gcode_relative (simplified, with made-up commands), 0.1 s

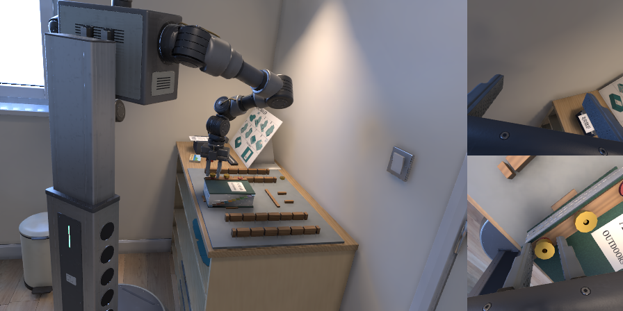R 334 -242 95, 0 0 -100, 25 -97 0, 33. L 584 342 435, 85 20 -49, 24 -97 2, 110. Base. Camera -857 -837 652, 87 37 -33, 43 -89 12

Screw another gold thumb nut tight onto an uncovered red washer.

T1 G91 G1 X0.1 Y0.0 Z0.9 A0.0 B0.0 C12.3 S32.8
